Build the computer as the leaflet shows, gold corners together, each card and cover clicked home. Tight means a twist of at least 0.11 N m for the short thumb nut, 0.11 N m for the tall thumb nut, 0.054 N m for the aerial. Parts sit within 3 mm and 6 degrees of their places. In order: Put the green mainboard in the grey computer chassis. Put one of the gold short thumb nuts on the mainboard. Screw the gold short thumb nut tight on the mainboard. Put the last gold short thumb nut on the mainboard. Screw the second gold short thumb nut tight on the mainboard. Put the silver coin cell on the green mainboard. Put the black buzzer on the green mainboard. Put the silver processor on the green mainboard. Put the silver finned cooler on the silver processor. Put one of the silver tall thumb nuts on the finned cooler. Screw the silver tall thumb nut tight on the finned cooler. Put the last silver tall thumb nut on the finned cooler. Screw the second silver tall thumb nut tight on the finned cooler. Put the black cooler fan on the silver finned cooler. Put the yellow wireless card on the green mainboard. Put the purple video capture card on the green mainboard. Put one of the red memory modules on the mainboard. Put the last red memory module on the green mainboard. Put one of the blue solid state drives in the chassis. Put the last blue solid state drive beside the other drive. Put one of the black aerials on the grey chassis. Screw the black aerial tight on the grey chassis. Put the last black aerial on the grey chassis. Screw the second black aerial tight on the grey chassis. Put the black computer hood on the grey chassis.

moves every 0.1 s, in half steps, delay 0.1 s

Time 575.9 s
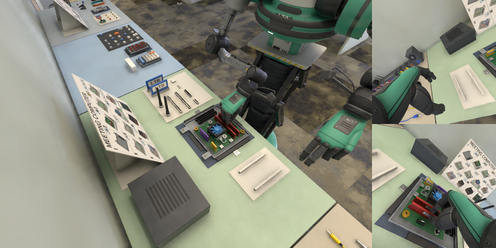C552 R538660384494600497416494446000t515538624i516554625m506545563r490543556l478542551e532625479 L585618323500600500573500569068t515495625i523412626m506411626r490460566l479461559e680598365

R503502501t504515494
R503500503497500497500
hold
R501500502500500500500
R498500501
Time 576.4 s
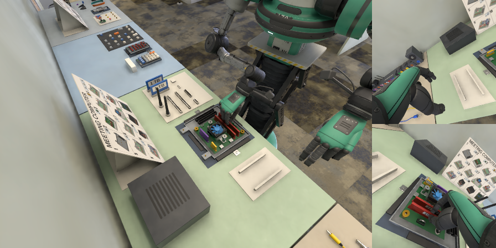C552 R538660384497600494416494447000t516538623i516554625m506545563r490543556l478542551e532625481 L585618323500600500573500569068t515495625i523412626m506411626r490460566l479461559e680598365

hold
hold
hold
R502500504t501509497i501490496
R503500503t500502500i500498500
R503502503t500499500i500501500
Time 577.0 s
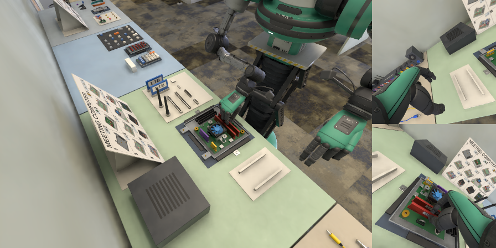C552 R538660385496600494416493446000t516538624i516554625m506545563r490543556l478542551e532625481 L586618323500600500573500569068t515495625i523412626m506411626r490460566l479461559e680598365

Rt500498500i500501500
Rt500497500i500501499
R501500502t500497500i500501499
Rt500499500i500501499
hold
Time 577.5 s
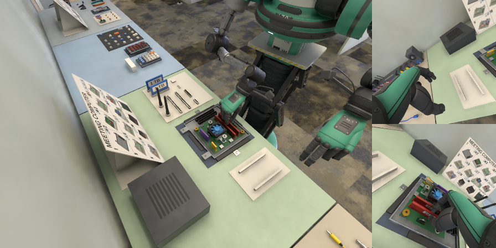C552 R538660385496600494416494446001t516535624i516558625m506545563r490543556l478542551e532626482 L586618323500600500573500569068t515495625i523412626m506411626r490460566l479461559e680598365

hold
hold
R500486500
R500474500t499501501i499502501m500499511r500497510l501497509
R499472498500496504500t499503501
R497480497501492511500i500501500
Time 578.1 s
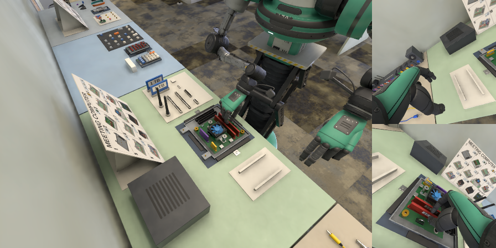C552 R539658385496600494416494446001t515535624i516559625m506544565r490542558l478541552e532625481 L586618323500600500573500569068t516495625i523412626m506411626r490460566l479461559e680598365

Rt500505500
R500496500t500506500
Rt500504499i500497499
Rt501513494i502485495m500500498r500500498l500501498
Rt500501500i500497501m500499500r500500501l500501500
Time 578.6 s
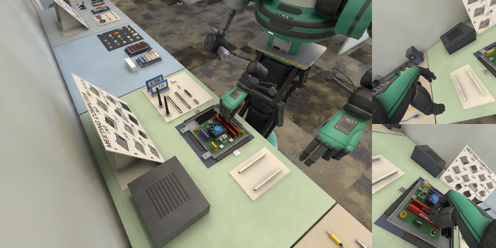C552 R538655385492599494418490443000t515542625i516559625m506544574r490540566l479539560e531625480 L586618323500600500573500569068t516495625i523412626m506411626r490460566l479461559e680598365

R500504500i500500501r500500501
R500508500i500498501m500500501r500500501l500500501
R500512500i501495500
R500512500
R500512500t501513495i502487495m500500499r500500499l501500499
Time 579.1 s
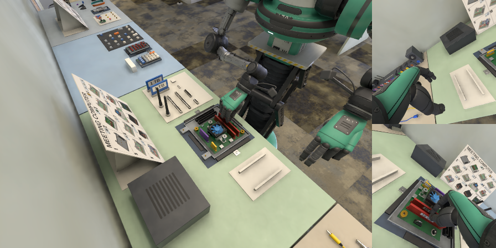C552 R538657385492599494418490443000t515542625i516555626m506544574r490540566l478540559e531625481 L586618323500600500573500569068t515495625i523412626m506411626r490460566l479461559e680598365

R500512500t502515495i502486494m500500497r500500497l501500497
R500516500t503522492i504481491
R498520501t502515496i502486495m500500497r500500497
R498524501t502508498i501492497m500500497r500501497l500500498
R496528500m500500498r500501498l500500499
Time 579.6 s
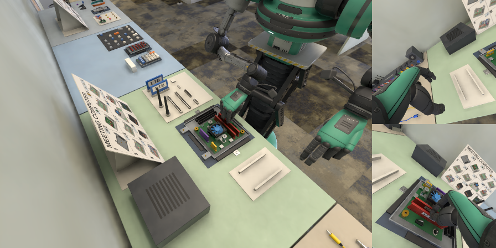C552 R539658384492599493418489443000t513545624i516554626m506544571r490540563l479540557e532625481 L586618323500600500573500569068t515495625i523412626m506411626r490460566l479461559e680598365

R496534500r500501500
R494536501m500500501l500500501
R494536501
hold
hold
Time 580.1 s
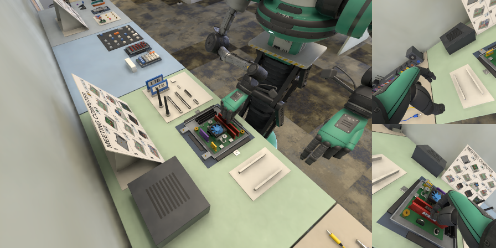C552 R539658384491599492418488444000t512547624i516556626m507544570r490541562l479540556e532625481 L586618323499600500573501569068t516495625i523412626m506411626r490460566l479461559e680598365

R492524502
R492514502
R494504501
R496496502e492496497
R498494501
Rt502507497i502489497
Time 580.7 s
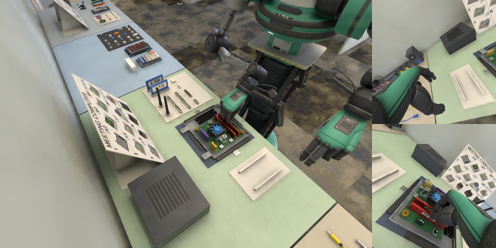C552 R539658384492599494418490443000t513545624i516555626m507544570r490541562l479540556e531625481 L586618323500600500573500569068t516495625i523412626m506411626r490460566l479461559e680598365

Rt502508496i502488496
Rt502510496i502487495l500500499
Rt502511496i502487495m500500499r500500499
R500498500t503513495i503486495
R500490500t503514494i503486494
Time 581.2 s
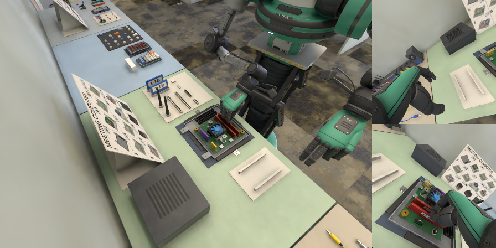C552 R538657385492599494418490443000t513544624i516553626m507544570r490541562l478540556e531625481 L586618323500600500573500569068t515495625i523412626m506411626r490460566l479461559e680598365

R498480501t503511496i502488495m500500497r500500497l501501498
R500476500t501503499i499496499
R500478500i499497499r500501498l500501498
R500486500t501503499l500500499
Rt501503498m500500501r500500501l500500501
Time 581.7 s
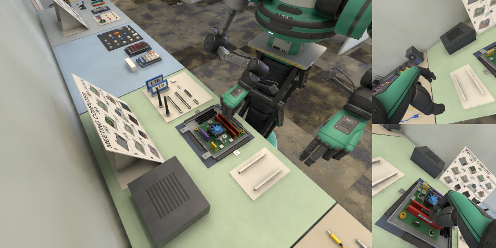C552 R538652385492599494418490444000t514543624i517554626m507544567r490542559l479541553e530625480 L586618323500600500573500569068t515495625i523412626m506411626r490460566l479461559e680598365

hold
R501500502
Ri501497499
Rt501497501i500505502m500499505
Rt500481504i500524504m499501524r500500501
Rt499466504i501541501m498520547r500500502l500500501
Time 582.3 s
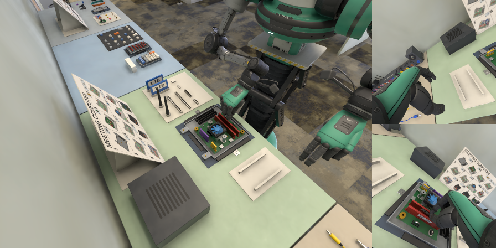C552 R538652385492599494418490443000t514542624i517555626m507543569r490541560l478541554e530625480 L586618323500600500573500569068t515495625i523412626m506411626r490460566l479461559e680598365

Rt501454499i505542497m499552549r500498503l501498503
Rt502467497i506527496m501559531r500498504l500498503
Rt501476495i505515496l500499504
Rt500489497m501519501l500500502
Rr500501501
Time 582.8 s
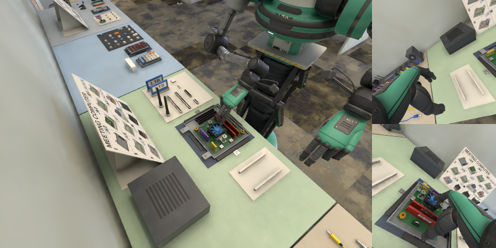C552 R538652385492599494418490443093t515493625i523603625m506600625r491539564l478539558e530625480 L586618323500600500573500569068t515495625i523412626m506411626r490460566l479461559e680598365

Ri501502499m500503500l500500501
R500496500t500502501i500497501m500497500r500501501
R500476500t500508502i500492501m500491500
R496452502500498500500t500512502i500490500m500488500
R476444509500490500500t500513501m500489500
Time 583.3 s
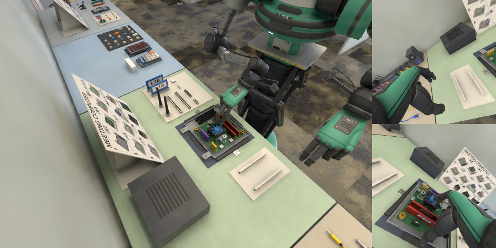C552 R538650385492599494418490443096t515490624i523599626m506602626r491540566l478539560e530624479 L586618323500600500573500569068t516495625i523412626m506411626r490460566l479461559e680598365

R452452520500482500500m500489500
R429472532500472500500i500495499m500488500e439472563
R413490540502466499500t500504499i500490500m500488500e430460587
R404498544502462499500t500508500i500489500m500488500
R404500544500462500500t500509500i500489500m500488500
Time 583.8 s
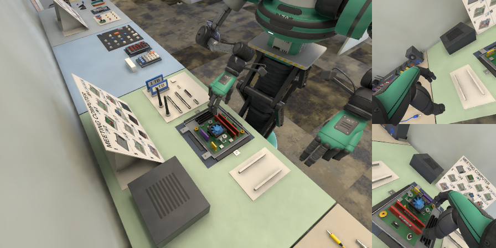C552 R525641391493600493430490429066t515504625i523587626m506583626r491540566l478539560e519619490 L586618323500600500573500569068t515495625i523412626m506411626r490460566l479461559e680598365

R406500545500462500500t500509500i500489500m500487500
R406500545500462500500t500508500i500488500m500494500
R408500549500462500500t500510500m500494500
R411500552500462500500t500510500i500494500
R415498554500462500500t500505499i500498499m500498499
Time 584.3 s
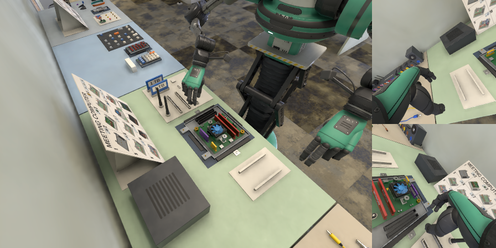C552 R500641403496600492459491409036t515517625i523569626m506568626r491540566l478539560e506602514 L586618323500600500573500569068t516495625i523412626m506411626r490460566l479461559e680598365

R417498558499462498500t501509498i500493499m500495498r500500499l501500499
R422498560501462497500t500503500i500499500m500499500r499500500l501500500
R427500562502462499500t500505499i500499500m500498500
R432500567500460500500t501517496i499493498m500493498r500500498l500501498
R435500569499460498500t500501500i500499500m500501500r500500501l500501500
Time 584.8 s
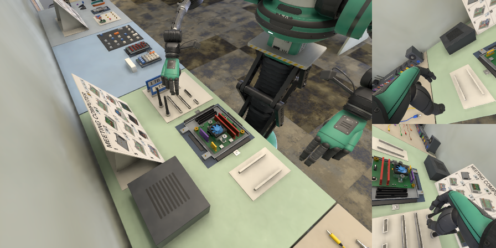C552 R479640418499600491491491401022t515527624i523565625m506564625r490540566l479539560e502584526 L586618323500600500573500569068t515495625i523412626m506411626r490460566l479461559e680598365

R438498572499460498500i501502501m500504501r500500501l500500501
R441498573500460500500i501505501l500499501
R442498575500460500500
R443500577502460499500
R443500577502460499500
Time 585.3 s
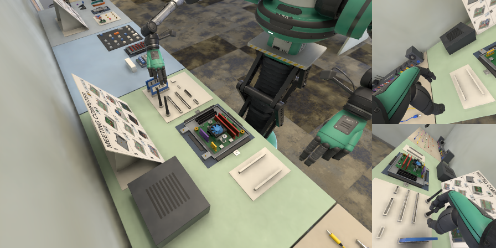C552 R462640437502600491526491404021t515528624i524565625m506565625r490540566l478539560e502581529 L586618323500600500573500569068t516495625i523412626m506411626r490460566l479461559e680598365

R445502576502462499500
R453510561502468499500
R465522544503476501500
R483534525503486501500
R494538511
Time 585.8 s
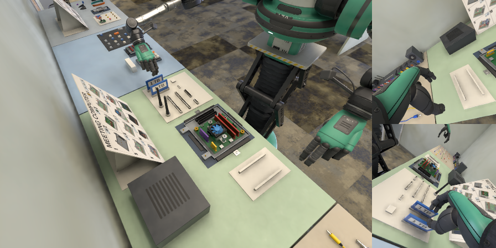C552 R450642454505600492553490416022t515528624i524565625m506566625r490540566l478539560e500585522 L585618323500600500573500569068t516495625i523412626m506411626r490460566l479461559e680598365

R499526503
R500510500
hold
hold
hold
R502510499498500501500
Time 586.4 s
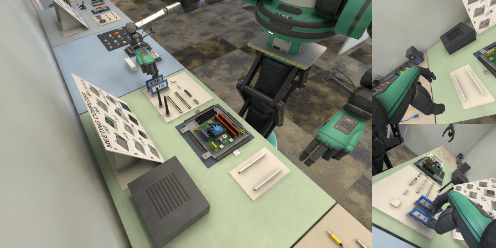C552 R449647456505600493555491417022t515528624i524565625m506566625r490540566l478539560e500587519 L586618323500600500573500569068t515495625i523412626m506411626r490460566l479461559e680598365

R504520498
R504526498
R502526499
R500526500
R500522500
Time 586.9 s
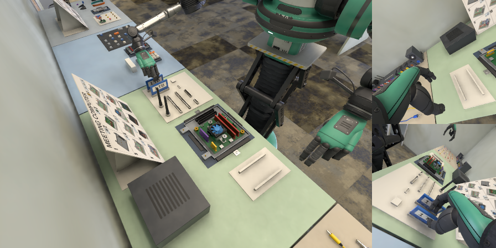C552 R449652455504600492555491417022t515528624i524565625m506566625r490540566l478539560e500589518 L586618323500600500573500569068t516495625i523412626m506411626r490460566l479461559e680598365

R500514500
hold
hold
hold
Rt500505500i500496500m500495500
hold
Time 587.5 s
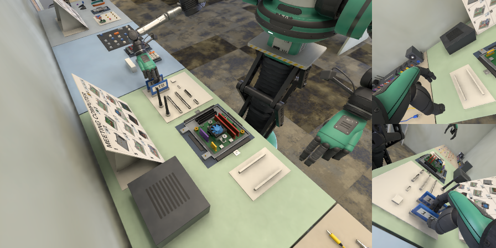C552 R449655455504600492555491417022t515528624i524565625m506566625r490540566l478539560e500590517 L586618323500600500573500569068t515495625i523412626m506411626r490460566l479461559e680598365

Ri500496500m500495500
Rt500504500i500495500m500495500
Rm500495500
Rt500503500i500495500m500495500
Rt500504500i500495500m500495500
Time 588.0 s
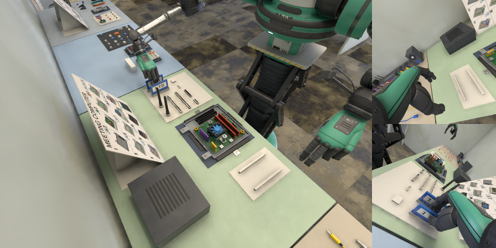C552 R449655455504600492555491417007t515535624i524558625m506557626r490540566l478539560e500590517 L586618323500600500573500569068t515495625i523412626m506411626r490460566l479461559e680598365

Rt500504500i500495500m500495500
Rt500501500i500497500m500499499
Rt502517493i498492496m499492495r500500498l501500499
Rt504534483i496485492m499485490r500500497l501500497
Rt506544473i495479489m498479487
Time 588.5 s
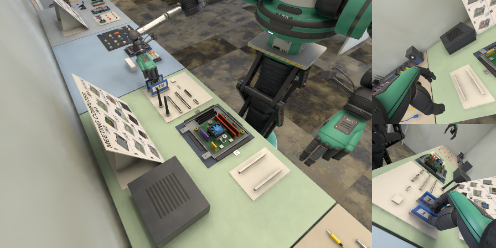C552 R449655455504600492555491417002t515537624i524554625m506554625r490540565l479539559e500590517 L586618323500600500573500569068t515495625i523412626m506411626r490460566l479461559e680598365

Rt506542474r500500497l501500497
R502498499t507541475i495479489m501479487r500500497l501501497
Ri496478488
Rr500500497l500500498
Ri495478489l500500498
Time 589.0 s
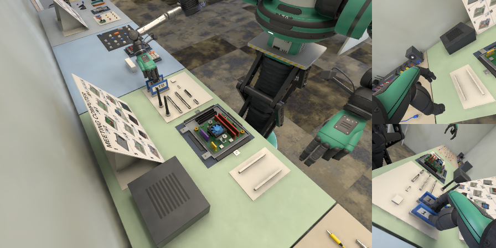C552 R449655455504600492555491417000t515539623i524554625m506554625r490540561l479540554e500590517 L586618323500600500573500569068t515495625i523412626m506411626r490460566l479461559e680598365

R500486500i494479489r500501497l500500498
R500464500
R500438500e494470520
R505420498r500501498l500501499e495462527
R515412489
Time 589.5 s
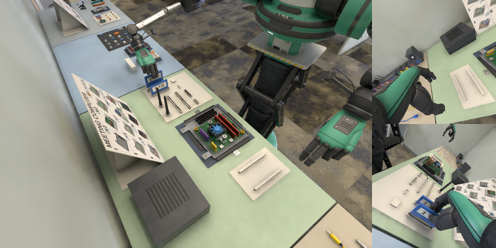C552 R449646455504600492555491417000t516539623i524554625m506554625r490541558l479540552e500587520 L585618323500600500573500569068t515495625i523412626m506411626r490460566l479461559e680598365

R527416477
R544430462r499502499l500501499
R563448445
R577468434
R584486429
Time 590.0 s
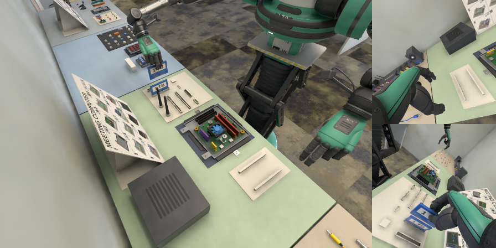C552 R461628446504600492555491417000t516539623i525554625m506554625r490543556l478541551e500580526 L585618323500600500573500569068t516495625i523412626m506411626r490460566l479461559e680598365

R584496429
R583498427499498498500e496510486
R583498427
R585498426
R586500428
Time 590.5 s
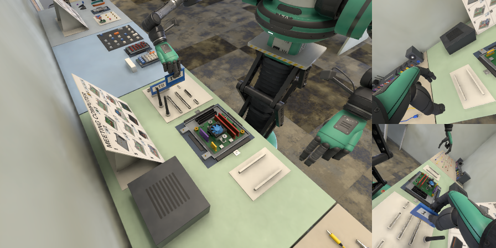C552 R482628427505600493556491417000t516539623i525554625m506554625r490543556l478541551e500582524 L585618323500600500573500569068t515495625i523412626m506411626r490460566l479461559e680598365

R586498428
R583498427
R583502427
R580514430497498499500
R575534437
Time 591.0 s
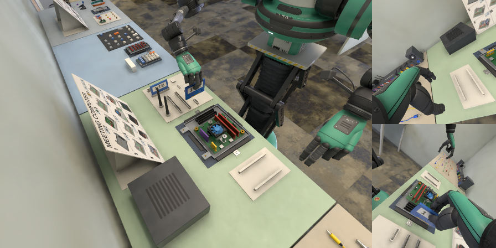C552 R504628407505600493556491418000t516539623i525554625m506554625r490543556l478541551e499590513 L586618323500600500573500569068t516495625i523412626m506411626r490460566l479461559e680598365

R559556451
R540572466
R523574483500500500500
R510566493
R504544498
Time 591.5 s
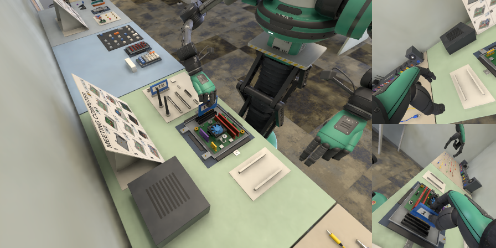C552 R516644398505600493557491418000t516539623i525554625m506554625r490543556l478541551e502600503 L586618323500600500573500569068t515495625i523412626m506411626r490460566l479461559e680598365

R500520500
hold
R498498501
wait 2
Rt506540476i494478488
hold
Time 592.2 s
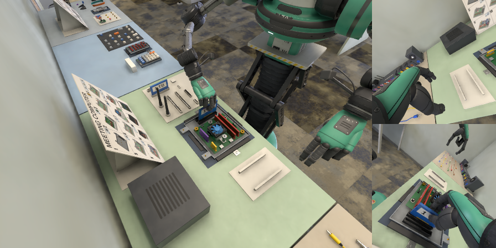C552 R516648397505600492557491418000t516539623i525554625m506554625r490543556l478541551e503602502 L586618323500600500573500569068t515495625i523412626m506411626r490460566l479461559e680598365

hold
R503502501497500503500
R504506500491500509500
R505508502489500509500
R503508501e499496512
